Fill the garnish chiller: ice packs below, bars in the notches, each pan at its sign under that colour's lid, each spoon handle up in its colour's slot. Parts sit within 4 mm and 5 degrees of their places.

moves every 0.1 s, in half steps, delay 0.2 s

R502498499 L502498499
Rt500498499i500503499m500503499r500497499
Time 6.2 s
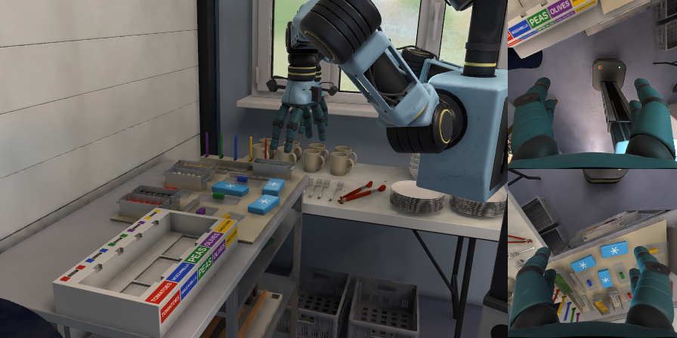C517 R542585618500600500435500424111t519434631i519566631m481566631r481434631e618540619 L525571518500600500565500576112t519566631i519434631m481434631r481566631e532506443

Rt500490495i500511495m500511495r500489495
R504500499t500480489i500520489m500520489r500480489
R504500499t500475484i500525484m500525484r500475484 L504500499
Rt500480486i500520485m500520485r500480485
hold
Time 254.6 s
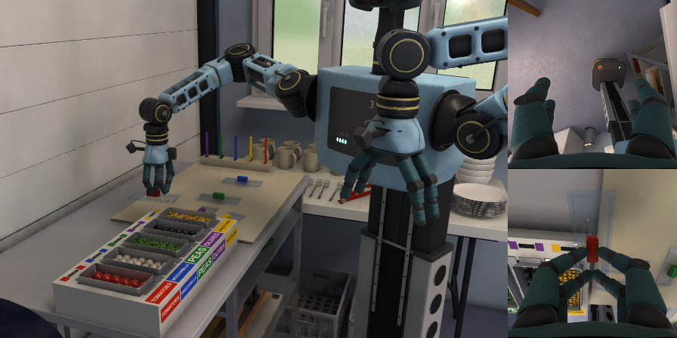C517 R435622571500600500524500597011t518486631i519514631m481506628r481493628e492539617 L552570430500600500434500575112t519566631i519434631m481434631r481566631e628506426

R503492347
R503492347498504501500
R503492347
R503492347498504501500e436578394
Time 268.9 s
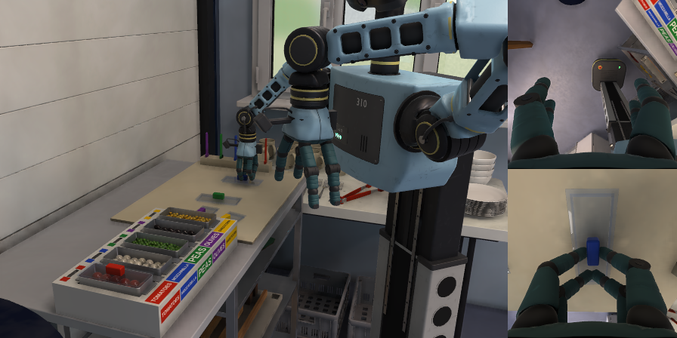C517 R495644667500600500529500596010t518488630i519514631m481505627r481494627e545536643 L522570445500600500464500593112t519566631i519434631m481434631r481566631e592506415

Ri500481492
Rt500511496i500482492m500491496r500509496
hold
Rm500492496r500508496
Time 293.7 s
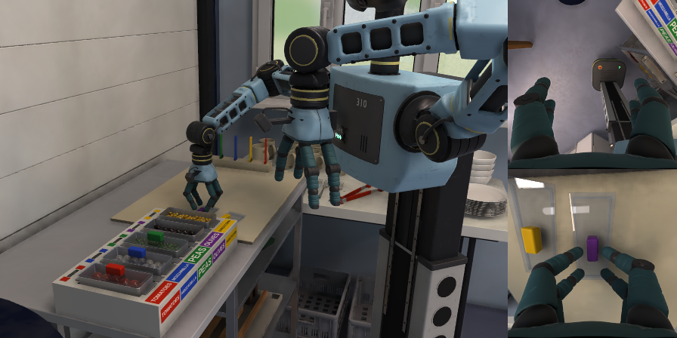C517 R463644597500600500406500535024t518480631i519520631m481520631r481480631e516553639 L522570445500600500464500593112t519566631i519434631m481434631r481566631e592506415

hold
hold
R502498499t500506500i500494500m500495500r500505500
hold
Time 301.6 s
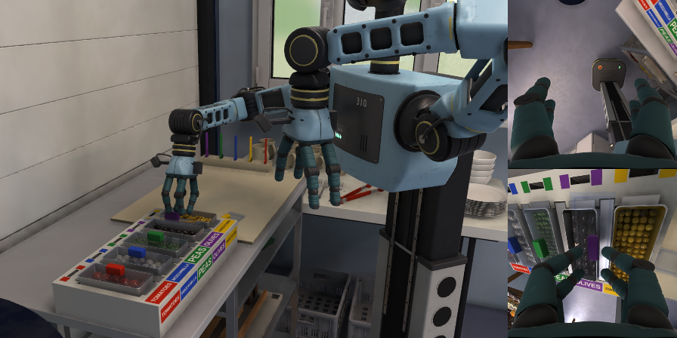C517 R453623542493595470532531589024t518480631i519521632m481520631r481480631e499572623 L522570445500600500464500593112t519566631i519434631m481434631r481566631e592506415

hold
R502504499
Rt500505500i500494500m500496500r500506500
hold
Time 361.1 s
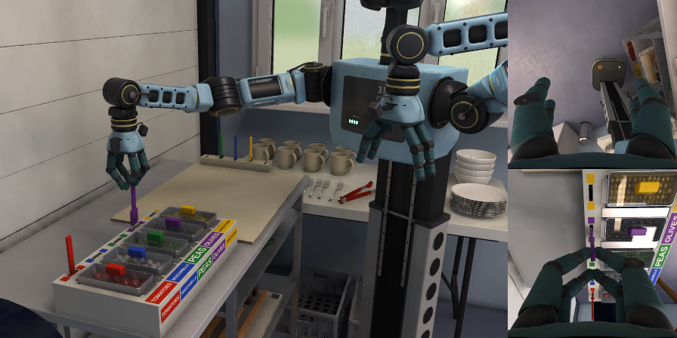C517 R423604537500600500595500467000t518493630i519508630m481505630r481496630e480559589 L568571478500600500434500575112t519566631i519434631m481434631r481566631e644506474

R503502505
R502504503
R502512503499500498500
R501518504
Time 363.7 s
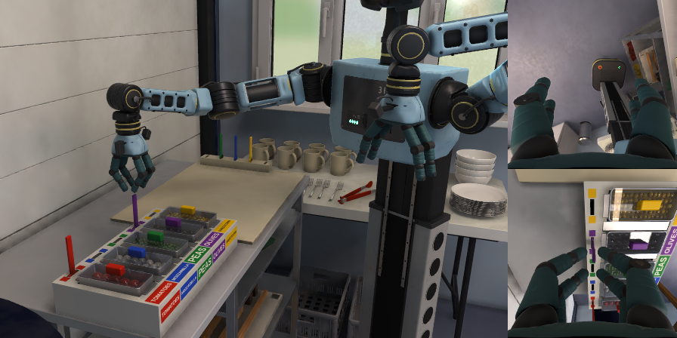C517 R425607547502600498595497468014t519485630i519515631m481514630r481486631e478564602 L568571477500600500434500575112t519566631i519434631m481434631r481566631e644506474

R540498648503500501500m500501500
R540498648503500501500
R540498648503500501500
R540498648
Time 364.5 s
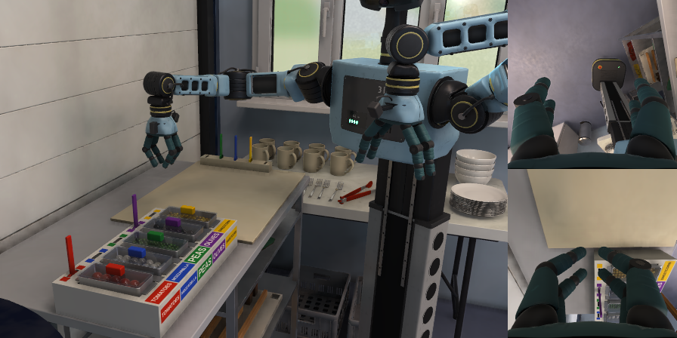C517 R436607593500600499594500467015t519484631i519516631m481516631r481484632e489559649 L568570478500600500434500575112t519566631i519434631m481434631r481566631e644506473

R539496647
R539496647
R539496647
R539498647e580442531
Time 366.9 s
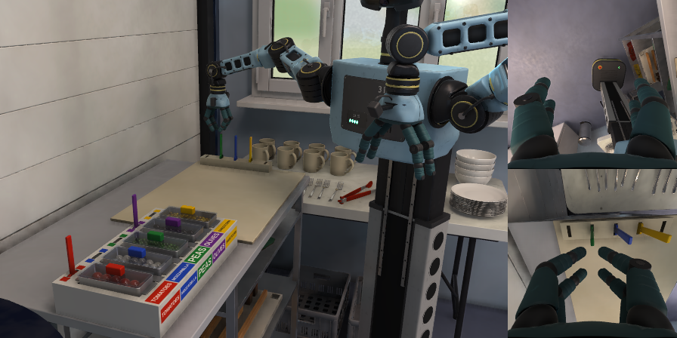C517 R466613718500600500593500464015t519484631i519516631m481516631r481484632e526539674 L568570478500600500434500575112t519566631i519434631m481434631r481566631e644506473

hold
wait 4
R501498494
hold
hold
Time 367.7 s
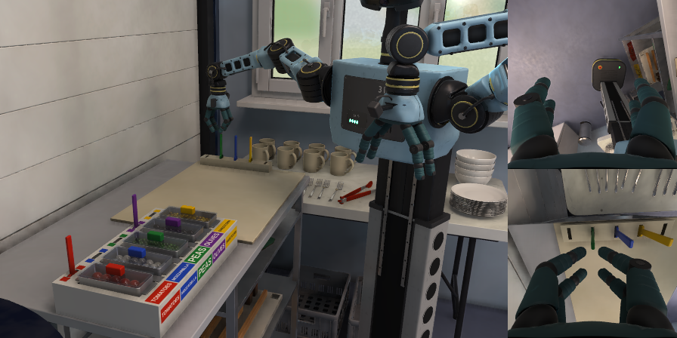C517 R466613718500600500593500464015t519484631i519516631m481516631r481484632e526539674 L568570478500600500434500575112t519566631i519434631m481434631r481566631e643506473

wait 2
R503500501
R506502501
R506502501500498500500
R503504501
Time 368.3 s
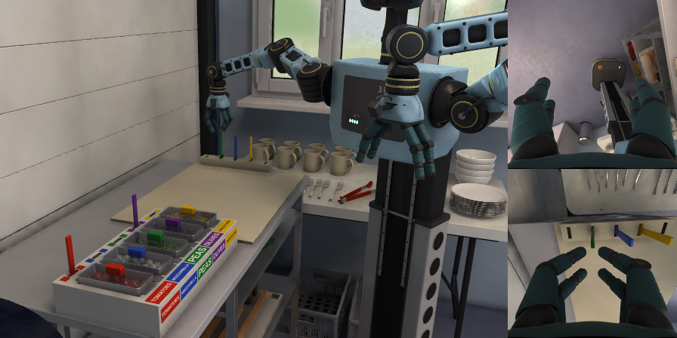C517 R466613718500600500593500464015t519484631i519516631m481516631r481484632e526539674 L568570478500600500434500575112t519566631i519434631m481434631r481566631e643506473

R503510501
R502518499
R502526499
R502532499
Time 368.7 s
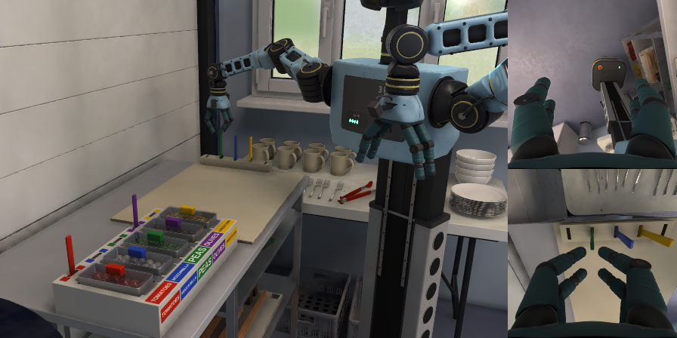C517 R466614718500600500594500465015t519484631i519516631m481516631r481484632e526539674 L568570478500600500434500575112t519566631i519434631m481434631r481566631e643506473

R502532499
R503528501
R502518499
R503510498
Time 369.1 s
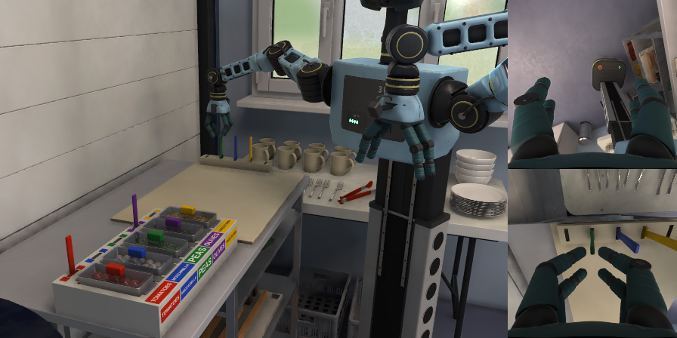C517 R466619718500600500594500465015t519484631i519516631m481516631r481484632e525541674 L568570478500600500434500575112t519566631i519434631m481434631r481566631e643506473

R502504499
hold
hold
Rt500505500i500495500m500495500r500506500
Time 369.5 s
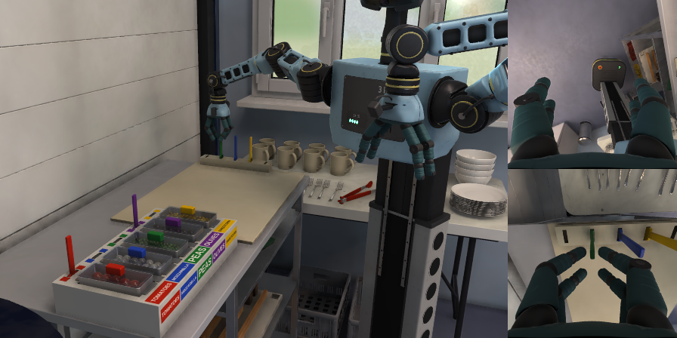C517 R466622718500600500594500465015t519484631i519516631m481516631r481484632e524542674 L568570478500600500434500575112t519566631i519434631m481434631r481566631e643506473

hold
Rt500505500m500495500r500506500
Rt500505500i500495500m500495500r500506499
Rt500505500i500495500m500495500r500506499
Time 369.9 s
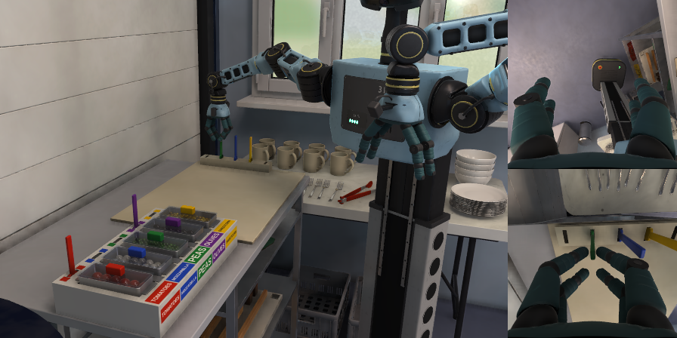C517 R466622718500600500594500465008t518488631i519512631m481513631r481488632e524543674 L568570478500600500434500575112t519566631i519434631m481434631r481566631e643506473

Rt500505500m500495500r500506500
Rt500500499i500501500m500495500
Rt500507496i500489495m500491496r500508496
Rt500519489i500471483m500474484r500525483
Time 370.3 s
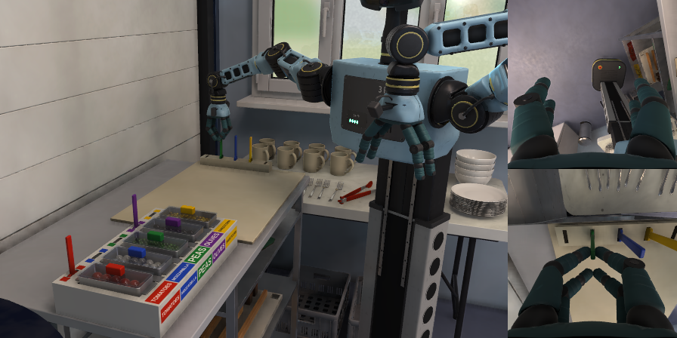C517 R466622718500600500594500465003t518491632i519511632m481508631r481494631e524543674 L568570478500600500434500575112t519566631i519434631m481434631r481566631e643506473

Rt500529481i500458467m500462468r500538467
R503496498t500531478i500456462m500459462r500540462
R503482498t500530479i500457462m500460463r500539463
R503466498
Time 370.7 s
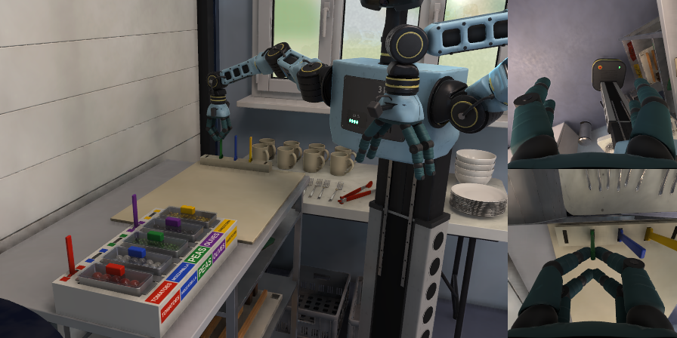C517 R466622718500600500594500465000t518493630i519509631m481506630r481496630e524543674 L568570478500600500434500575112t519566631i519434631m481434631r481566631e643506473

R502448499
R503436501
R503436501
R502446499
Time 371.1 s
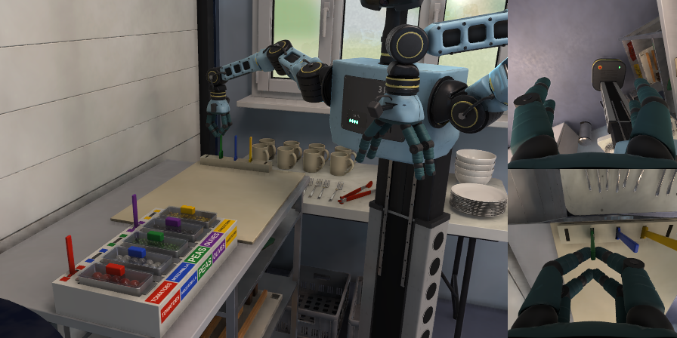C517 R466617718500600500594500465000t518493630i519509631m481505630r481496630e525541674 L568570478500600500434500575112t519566631i519434631m481434631r481566631e643506473

R502464499
hold
hold
hold
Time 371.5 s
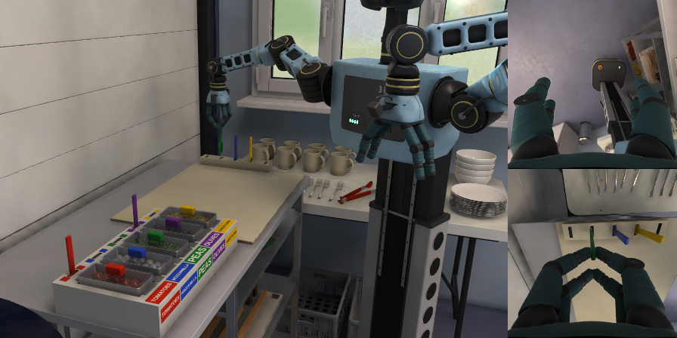C517 R466609718500600500594500465000t518493630i519509631m481505630r481496630e526537674 L568570478500600500434500575112t519566631i519434631m481434631r481566631e643506473

hold
B504502500
R503498498 B514508500
B528516500
B539522500
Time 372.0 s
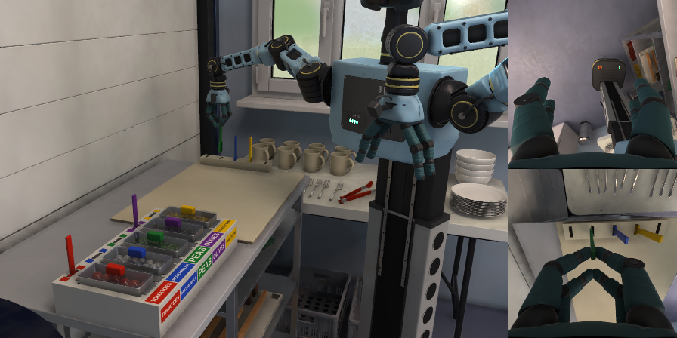C517 R466608718500600500594500465000t518493630i519509631m481505630r481496630e526537673 L568570478500600500434500575112t519566631i519434631m481434631r481566631e643506473

B542524500
B538522500
B528516500
B513507500
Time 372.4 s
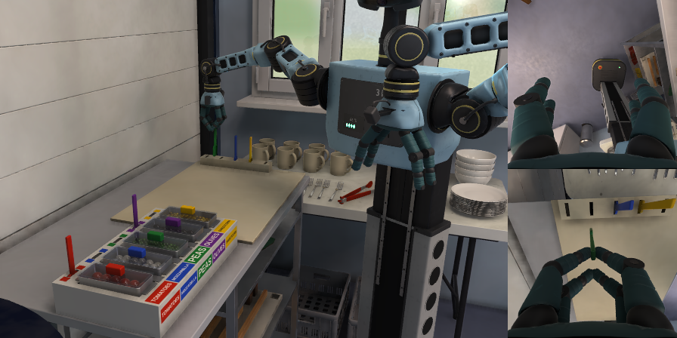C517 R460608701500600500594500465000t518493630i519509631m481505630r481496630e521536658 L562571461500600500434500575112t519566631i519434631m481434631r481566631e638506457

hold
hold
hold
hold
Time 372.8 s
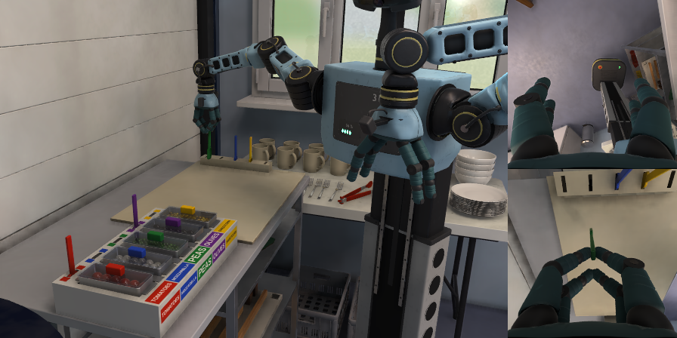C517 R458608693500600501594500465000t518493630i519509631m481505630r481496630e518537649 L559571452500600500434500575112t519566631i519434631m481434631r481566631e636506449

Rt500529481i500457461
hold
hold
hold
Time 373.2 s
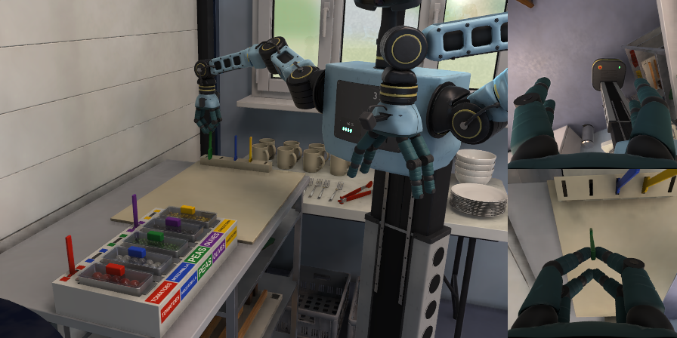C517 R458608694500600500594500465000t518493630i519509631m481505630r481496630e518536650 L559570454500600500434500575112t519566631i519434631m481434631r481566631e635506449

hold
Re508512505
Re514530510
Re518542512
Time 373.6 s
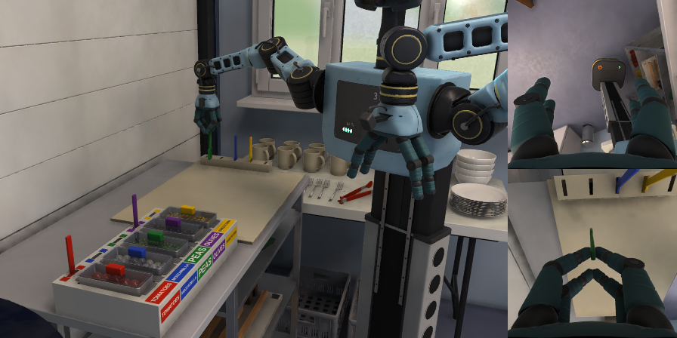C517 R458608694500600500594500465000t518493630i519508631m481505630r481496630e518537650 L559570454500600500434500575112t519566631i519434631m481434631r481566631e635506449

Re517546511
Re515552509
Re510550508
hold
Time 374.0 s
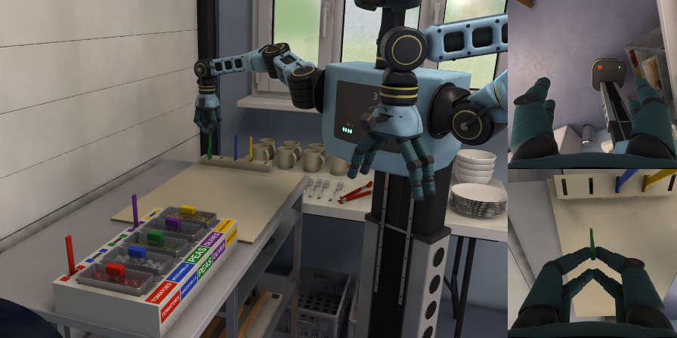C517 R458608694500600500594500465000t518493630i519508631m481505630r481496630e520542651 L559570454500600500434500575112t519566631i519434631m481434631r481566631e635506449

hold
hold
hold
hold
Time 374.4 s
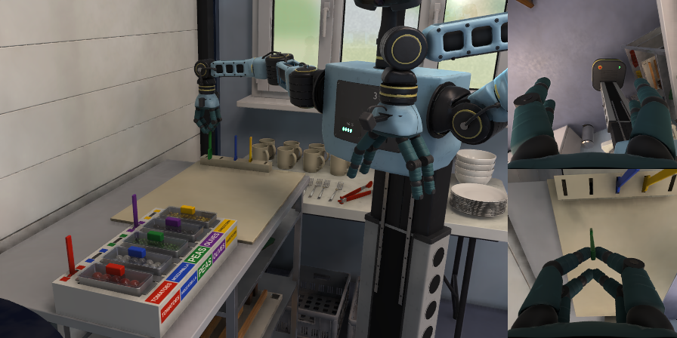C517 R458608694500600500594500465000t518493630i519508631m481505630r481496630e522548652 L559570454500600500434500575112t519566631i519434631m481434631r481566631e635506449

R501478490
R496458476
R491448442
R481452405e528486503
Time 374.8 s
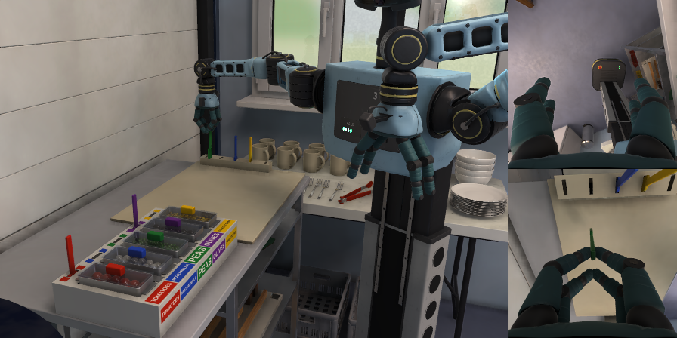C517 R457607693500600500594500465000t518493630i519508631m481505630r481496630e522548652 L559570454500600500434500575112t519566631i519434631m481434631r481566631e635506449

R475460378
R471466364
R469470358i500457460
R469472353
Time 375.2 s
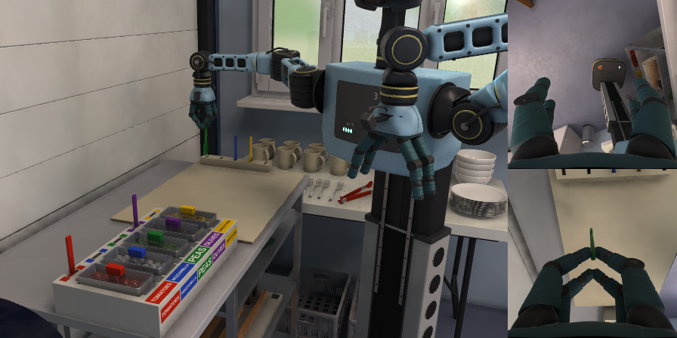C517 R454600679500600501594500465000t518493630i519508631m481505630r481496630e526545653 L559570454500600500434500575112t519566631i519434631m481434631r481566631e635506449

R469472353497498499500e483496497
R470472352e471502495
R470472352
R469472353
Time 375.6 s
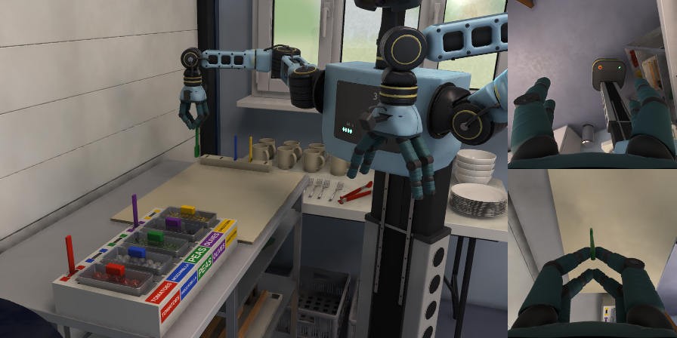C517 R449595657500600501594500465000t518493630i519508631m481505630r481496630e526543652 L559570454500600500434500575112t519566631i519434631m481434631r481566631e635506449

R469472353
R469472353
R470474355
R471474354e421516470
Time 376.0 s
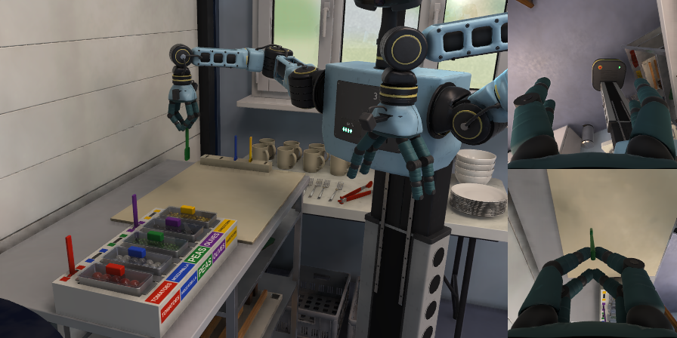C517 R443591634500600501594500466000t518493630i519508631m481505630r481496630e519543651 L559570454500600500434500575112t519566631i519434631m481434631r481566631e635506449

R471474354498498501500
R470472355
R471472357
R471472357
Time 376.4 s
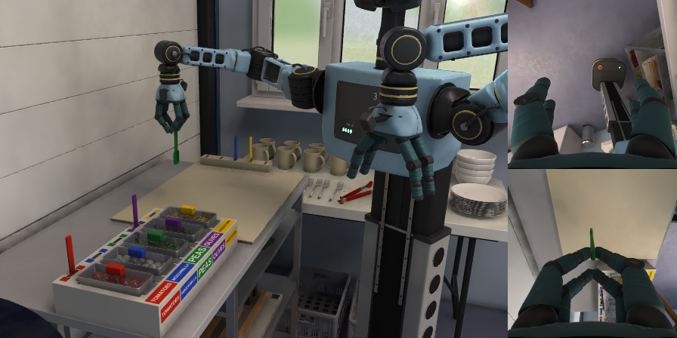C517 R438587611500600501594500466000t518493630i519508631m481505630r481496630e507544647 L559570454500600500434500575112t519566631i519434631m481434631r481566631e635506449

R471472357
R471472357
R471472357
R472472356e413522389
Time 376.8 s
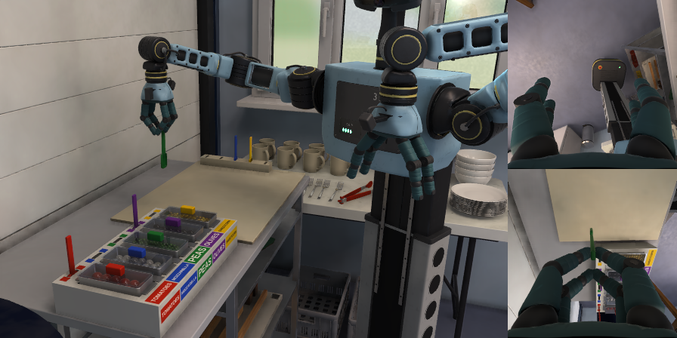C517 R433583588500600501594500466000t518493630i519508631m481505630r481496630e491548637 L559570454500600500434500575112t519566631i519434631m481434631r481566631e635506449

R472472356e423512383
R471472354e434496373 Le499500498
R471474354500498500500e446480373 Le501502497
R471476354e461464370
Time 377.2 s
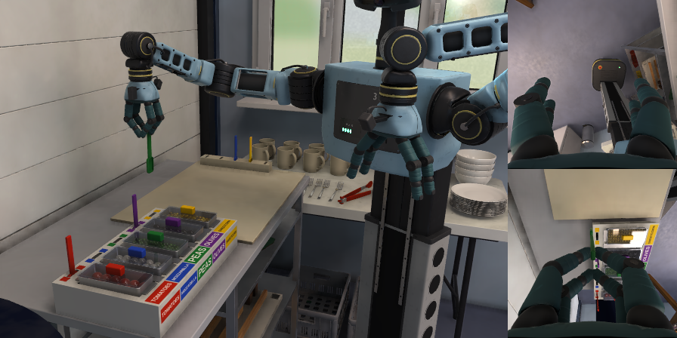C517 R427579565501600500594499466000t518493630i519508631m481505630r481496630e477552620 L559570454500600500434500575112t519566631i519434631m481434631r481566631e635506449

R471484357499498503500e471456371 Le497500499
R470498359
R472522365
R473552374t500528482i500457459
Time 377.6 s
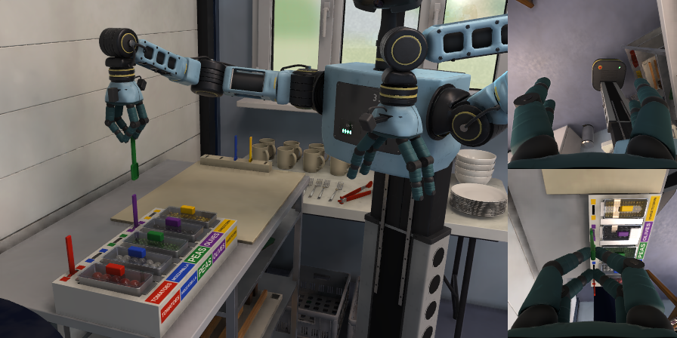C517 R422576542502600501595499467000t518493630i519508631m481505630r481496630e469548599 L559570454500600500434500575112t519566631i519434631m481434631r481566631e635507449

R477582396
R482602421
R489608450
R493602471
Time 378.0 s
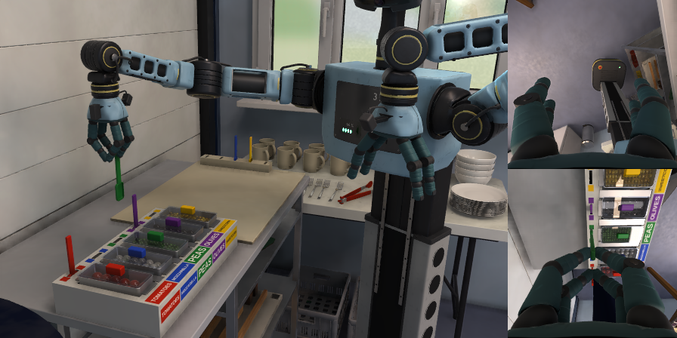C517 R418584522501600501595499467000t518493630i519508630m481505630r481496630e468546579 L559571453500600500434500575112t519566631i519434631m481434631r481566631e635506449

R497586488
R498568497
R500544500
hold
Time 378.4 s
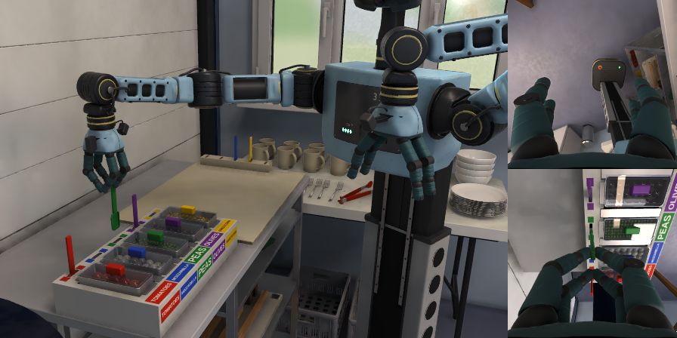C517 R417599517501600500595500467000t518493630i519508630m481505630r481496630e469552573 L559570454500600500434500575112t519566631i519434631m481434631r481566631e635506449

hold
hold
hold
hold
